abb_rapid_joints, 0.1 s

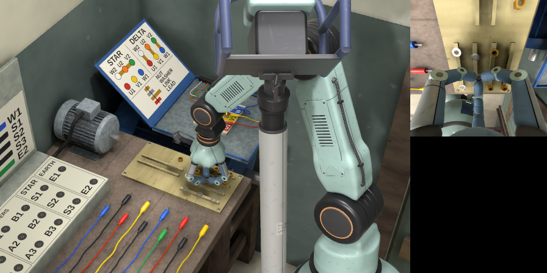R joints -31 11 125 -9 34 117, 311 196 37, 1 1 -100, 19 -98 -1, 10, tips 0 -12 132, 11 7 133, -12 7 132. Torso joints 166. Base. Camera -847 685 1344, 68 -28 -67, -37 -93 2
MoveAbsJ [-30.6,10.8,124.5,-9.4,34.4,116.7], vmax, fine, tool0;
g_MoveTo 9.9;
Set_thumb [0.0,-12.1,132.2];
Set_index [11.4,6.9,132.7];
Set_middle [-11.7,6.6,132.4];
Set_torso [165.8];
Set_base [0.0,0.0,0.0];

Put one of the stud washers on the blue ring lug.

MoveAbsJ [-26.9,10.0,121.3,-7.5,38.1,111.2], vmax, fine, tool0;
g_MoveTo 0.0;
Set_thumb [0.0,-8.9,130.2];
Set_index [6.5,3.9,129.4];
Set_middle [-7.6,4.5,130.0];
